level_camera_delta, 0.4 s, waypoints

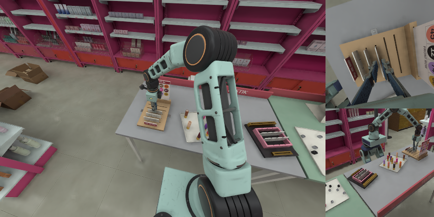R -57 608 497, 0 100 0, 23 0 97, 16. Base. Camera 672, 0 77 64, 100 0 0

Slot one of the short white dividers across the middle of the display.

R500514500500500500484
